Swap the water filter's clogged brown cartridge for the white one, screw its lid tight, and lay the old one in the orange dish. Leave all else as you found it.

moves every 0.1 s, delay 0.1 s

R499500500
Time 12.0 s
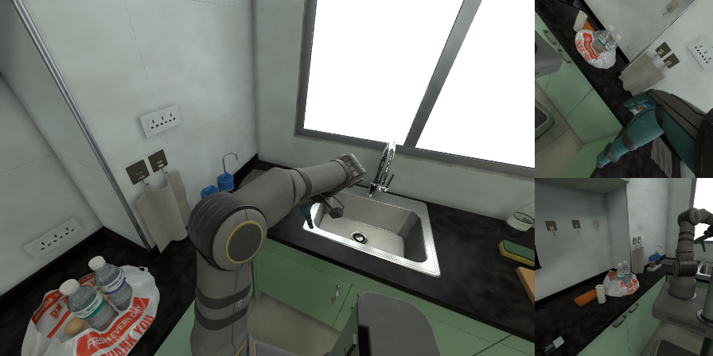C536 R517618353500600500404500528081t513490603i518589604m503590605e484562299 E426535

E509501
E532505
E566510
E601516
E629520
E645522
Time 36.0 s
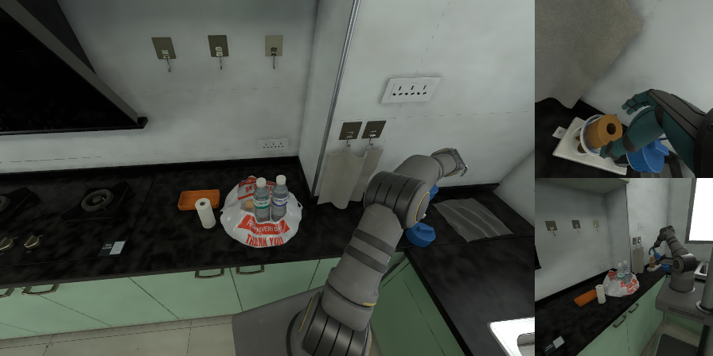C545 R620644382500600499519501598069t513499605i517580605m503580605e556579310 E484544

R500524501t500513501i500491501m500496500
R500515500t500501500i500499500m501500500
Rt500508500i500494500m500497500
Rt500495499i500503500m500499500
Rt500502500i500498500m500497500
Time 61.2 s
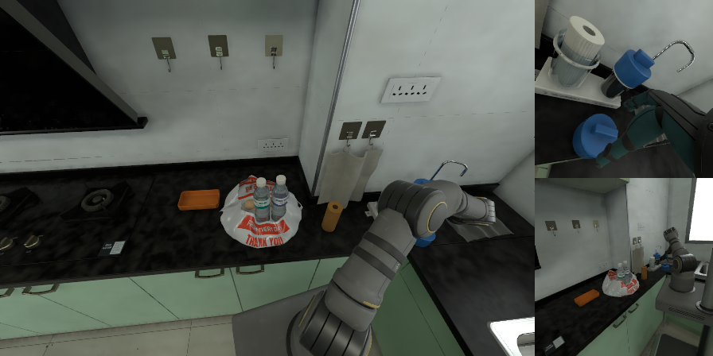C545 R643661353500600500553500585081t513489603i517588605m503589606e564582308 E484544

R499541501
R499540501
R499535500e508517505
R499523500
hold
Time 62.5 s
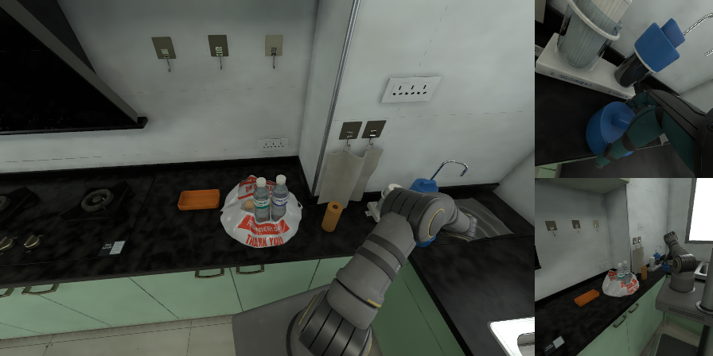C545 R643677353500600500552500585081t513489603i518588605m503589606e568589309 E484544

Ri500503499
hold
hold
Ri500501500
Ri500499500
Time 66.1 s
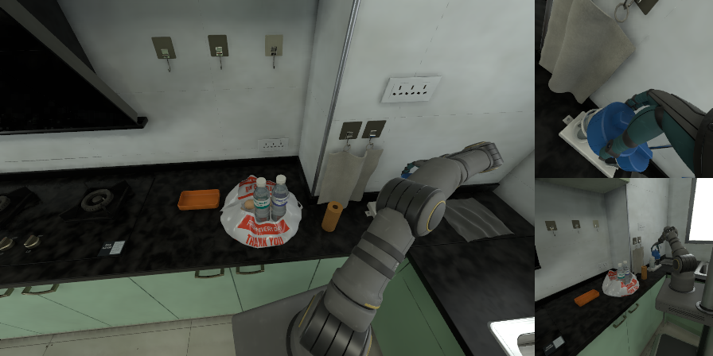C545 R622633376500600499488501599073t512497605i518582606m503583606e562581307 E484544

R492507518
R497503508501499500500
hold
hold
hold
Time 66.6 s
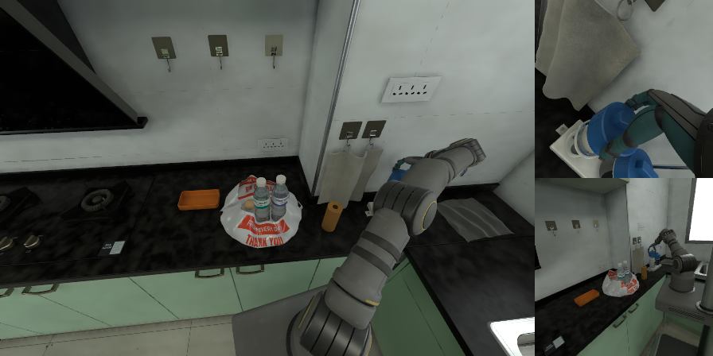C545 R620635382500600500485500599073t512497605i518582606m503583606e563586311 E484544

hold
R499504499
R499510498
R499518498
R499525498e497502505
R499526499
R499523499
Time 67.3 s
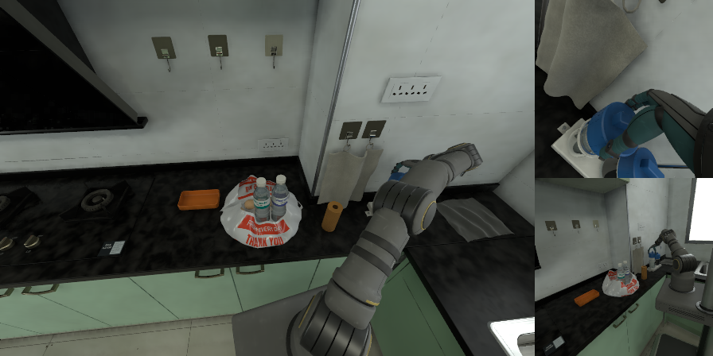C545 R620639382500600500485500599073t512497605i518582606m503583606e563586311 E484544

R500517500
R500511500500501500500
R499506501500508500500
R499503500500517500500t501530501
R499501500500532499500
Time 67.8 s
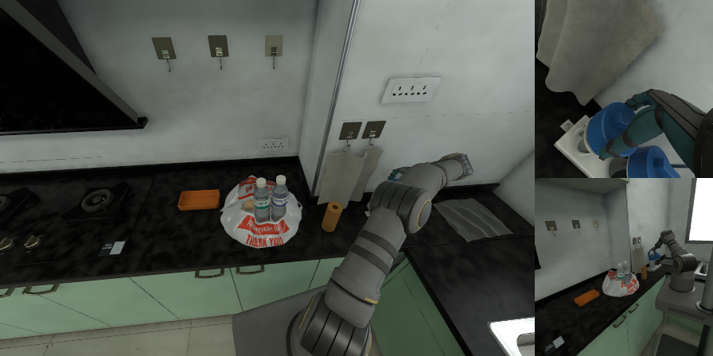C545 R619647382500600500487500599073t512497605i518582606m503584606e562587312 E484544

R499501500500544500500
R499501500500550500500
R499501500500548500500
R500500499501535499500
R500500499501521499500t503528501i498476501m500485500
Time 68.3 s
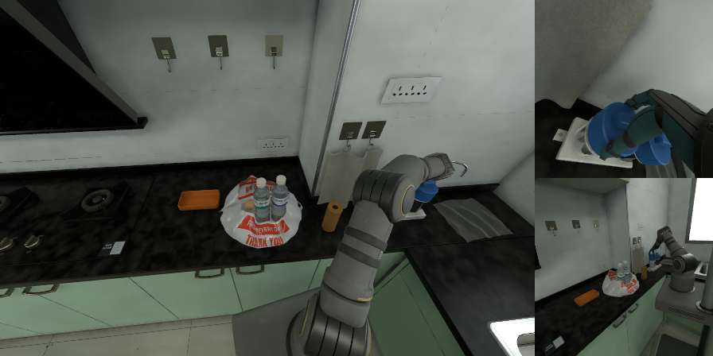C545 R619647382500600500536500593073t511498605i518582605m503584606e551579314 E484544

hold
hold
hold
hold
R500499499500500500500
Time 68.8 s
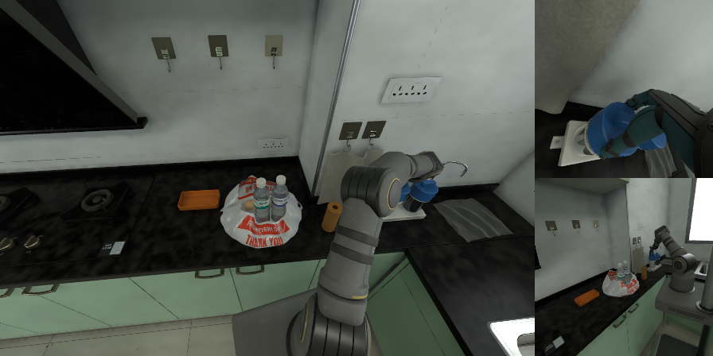C545 R619647382500600500552500585073t513498606i518582605m503584606e546578315 E484544

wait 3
Rt502524501i499479501m501488500
Rt500510501i499491501m500495500
Rt500499500i500501500m500501500
R499499499t500499500i500501500
Rt500498500i500501500m500502500
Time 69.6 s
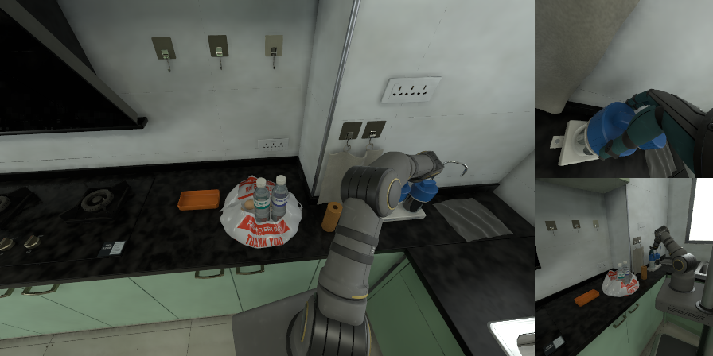C545 R619647382500600500552500585076t513496605i518585605m503586606e546579315 E484544

Ri500501500m500502500
Rt500498499i500501500m500502500
Ri499501500
hold
Rt500499500
hold
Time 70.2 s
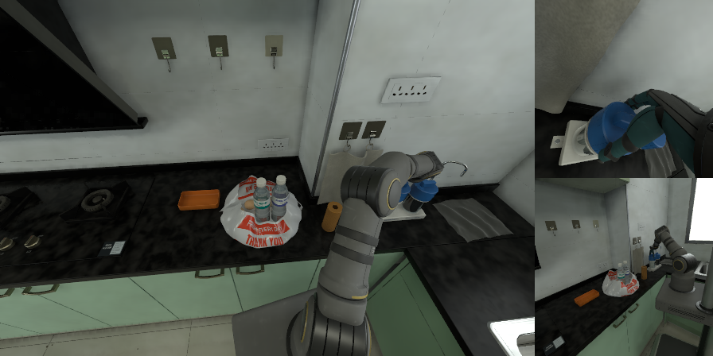C545 R619647382500600500552500585081t513494604i518588604m503588606e546578315 E484544

Ri500499500
hold
Ri500499500
Ri500499500
hold
Ri500498500
Ri500496501
Ri500495501
Ri500494502
Ri500493502
Ri500492502
Ri499491502
hold
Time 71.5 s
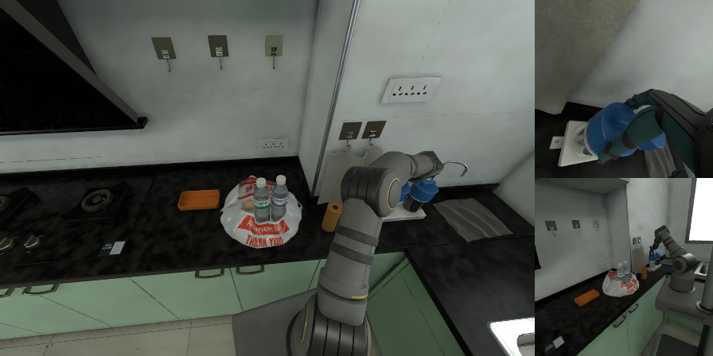C545 R619646383500600500552500585080t513493604i518583606m503588606e546578315 E484544

Ri499491502
Ri499490501
hold
Ri499490501
Ri499489502
Ri499488502
hold
Ri500490501
Rt500501500
hold
Ri499489502
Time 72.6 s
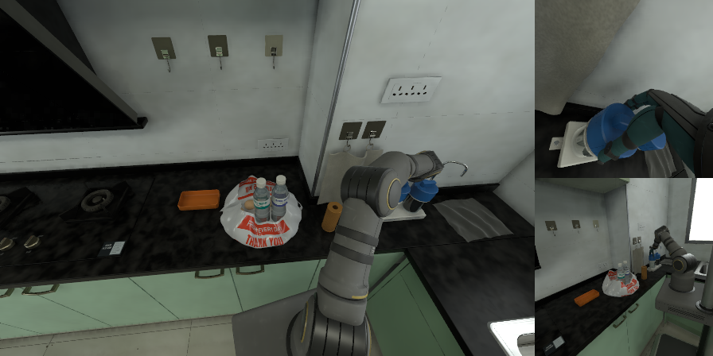C545 R619646383500600500552499585079t513493604i518582606m503588606e546579315 E484544

Ri499488502
Ri499489502
Ri499490501
hold
hold
Ri499489502
Ri499490501
hold
Ri499490501
hold
hold
Ri498490502
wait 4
R500496498
R501490498
R502484498i499490501
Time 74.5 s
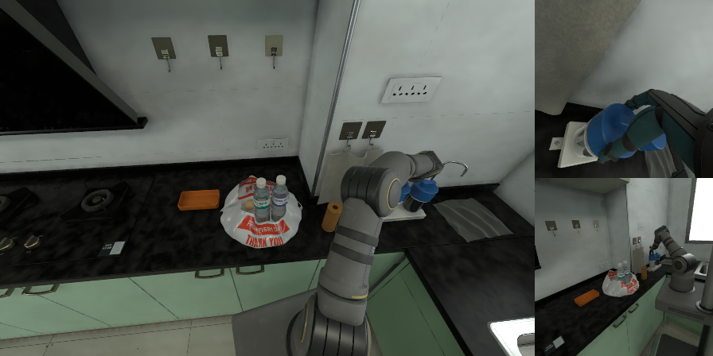C545 R619646383500600500552499585079t513494604i517582606m503588606e546578315 E484544

R501481497
R498484489
R494490479i500491501
R496497472500499500500t500499500i501505500
R501500468500497500500t500497500i501514498m500501500
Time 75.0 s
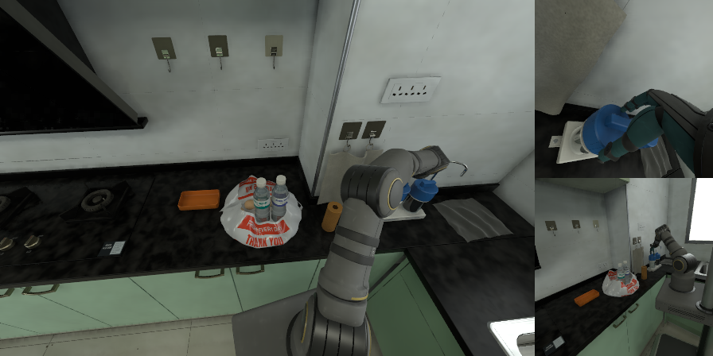C545 R619641381500600500552500585074t513494604i517573607m503588606e545576313 E484544

R504502466499495500500t500497499i501514497
R504502465499494500500i500509497
R494501466499493500500t500499500i499503499
R481501471499492501500
R470501488500492501500i500499500
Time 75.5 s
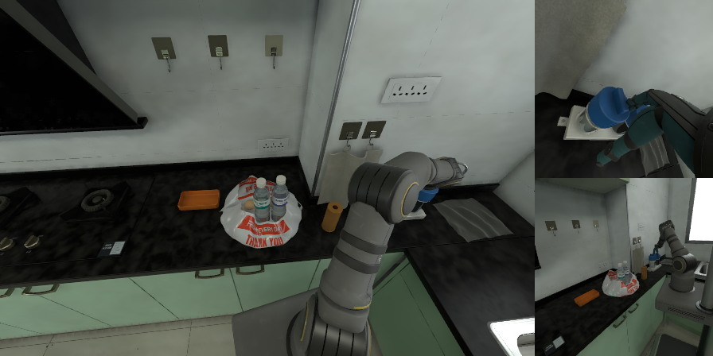C545 R619642368501600500547500588081t513491604i518590604m503590606e546570306 E484544

R466501506500491501500
R472501521500491500500i501498501
R481501529500491500500
R497501532499491500500
R511501533499491500500m502502499
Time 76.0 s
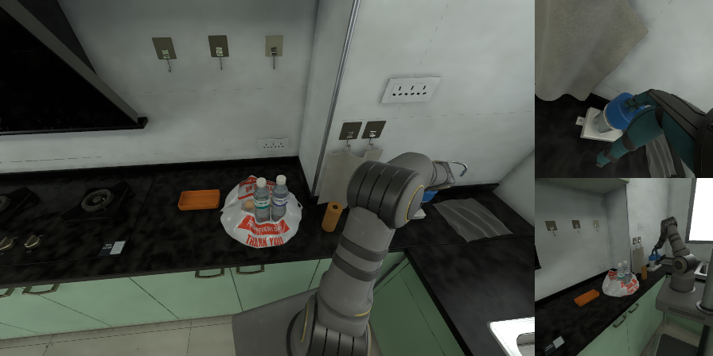C545 R610642369500600500538500593081t513490604i517589604m502587606e543566303 E484544

R528502523500492500500m502503499
R539502509500492500500m501504499
R541501492501492500500m500504499
R535501478500492500500e525512499
R523500469501492500500m498502500
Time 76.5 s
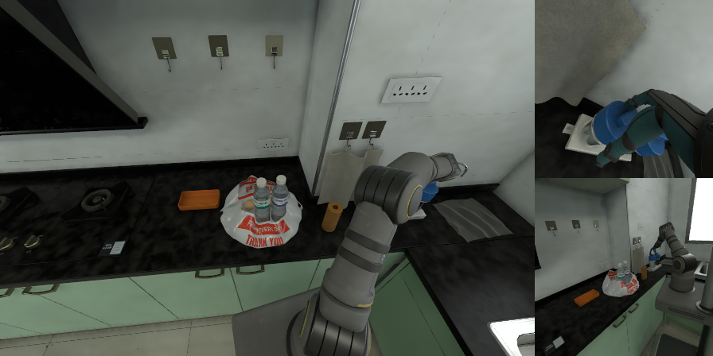C545 R618642376500600500527501596081t513490604i518589604m505590605e551574309 E484544

R509501464500492500500
R493501466500492500500i499497501m499499501
R477501473500492500500m500498500
R467500491500492500500i500495502m500498500
R465500508500491500500i501496502
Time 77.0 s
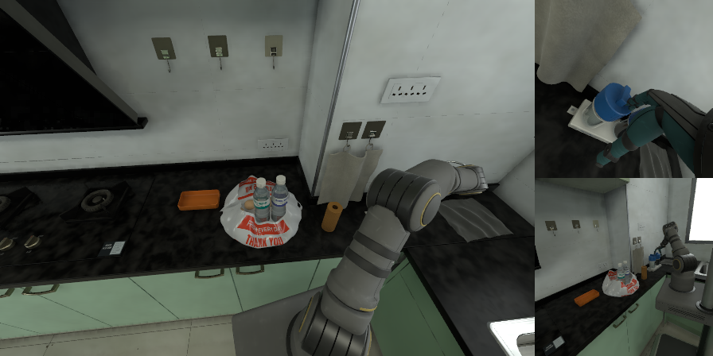C545 R621643365500600500517500599081t513490603i517591603m503591605e554572305 E484544

R472501523499491500500
R483501530499491500500i502500500
R499501535500491500500i501502499
R516501534500492500500
R531501521500492500500m501504500
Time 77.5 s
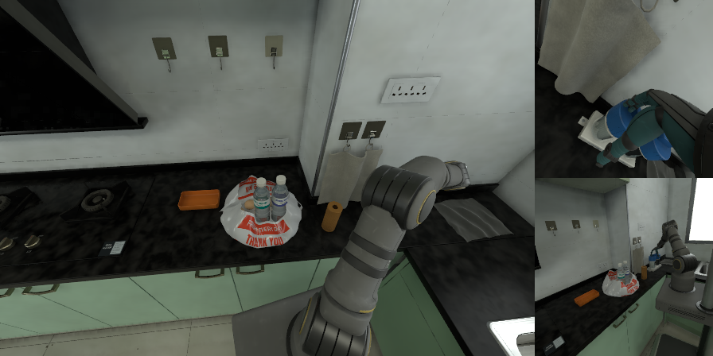C545 R613643371500600500506500600081t513490604i518587605m503587605e551571305 E484544

R540502505500492500500
R540502489500492500500
R534501479500492500500m498502500
R521501472500492500500m498500500
R506500466500492500500i499499501m498499500
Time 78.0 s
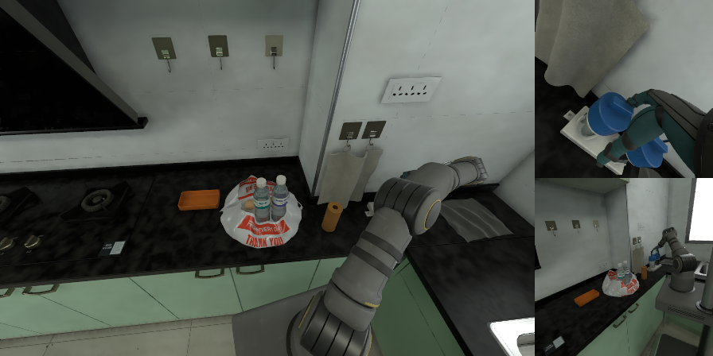C545 R624643374500600500496500600081t513490604i518589604m505592605e563583309 E484544

R489501469500492500500i498496502m500498500
R473501478500492500500i499494503m500498500
R465501495500491500500i500494502
R465500509500491500500i502496501e482489503
R475500522500491500500i502499500e492502510
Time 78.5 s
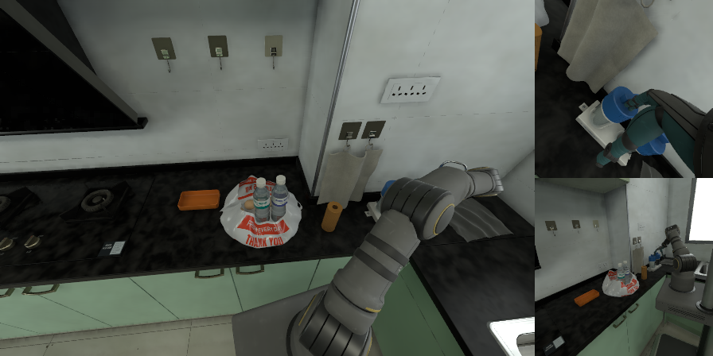C545 R622644364500600500484500599081t513490603i516588605m503590605e561577305 E484544

R486501532500491500500i501502500
R499501533500492500500i500503500
R510501528500494500500m501504499
R512501518500496500500m500504499
Rm500504499
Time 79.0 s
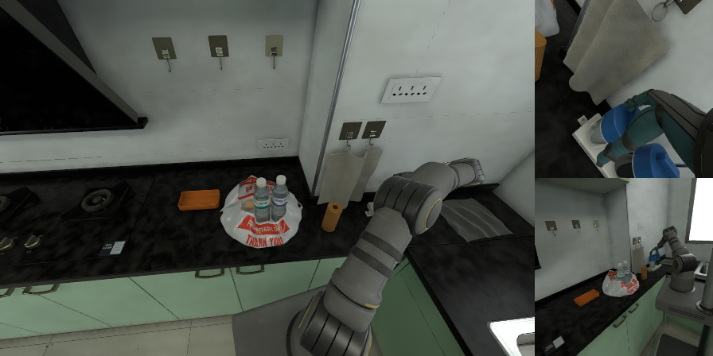C545 R617644373500600500474500596081t513490604i518588605m504588606e562581309 E484544

R504500505500499500500
Rm499502500
hold
Rm498500500
Rm499499500
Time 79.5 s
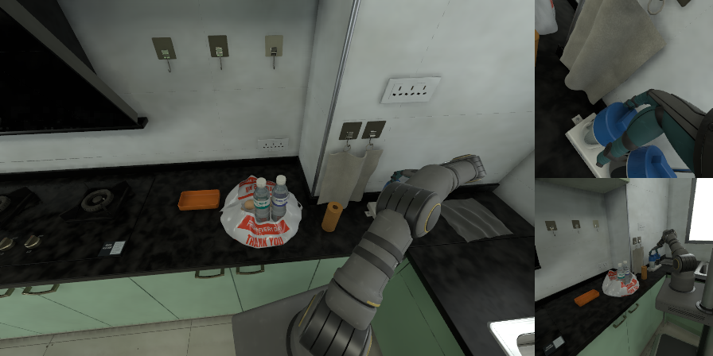C545 R619644376500600500472500596081t513490604i518587605m504592605e565586310 E484544

R500498510m499498500
R501496522
R501496524m499498501
R500499518m500499501
R499504509t500499500
R499510503m501500500
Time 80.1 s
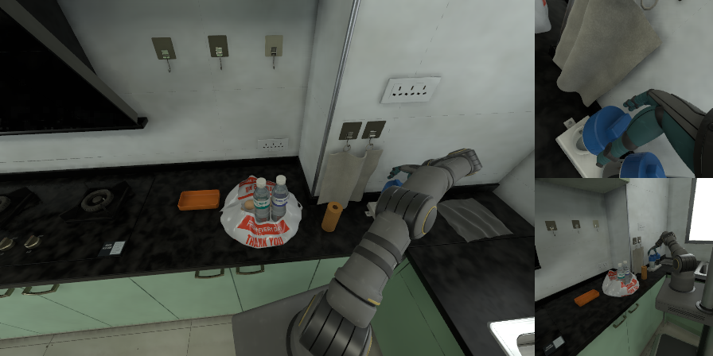C545 R620643381500600500472500596081t513490603i518587605m503590605e567591312 E484544

R499514501
R499517500
R500514500
R500510500
hold
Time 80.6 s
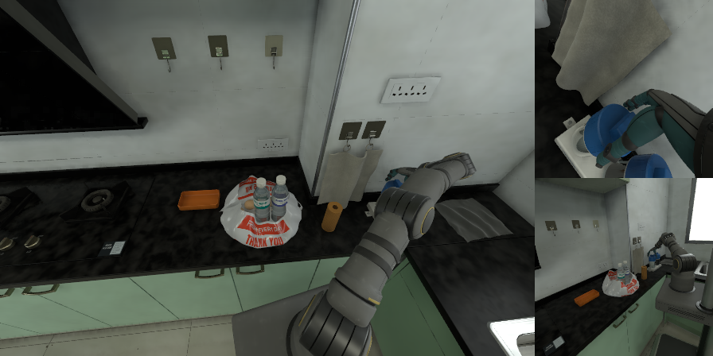C545 R620648382500600500472500596081t513489603i518587605m504590606e567592312 E484544

hold
Ri500502499
Rt500502501i501500500m500498500
Rt500505501i501500500m500495500
Ri501500500
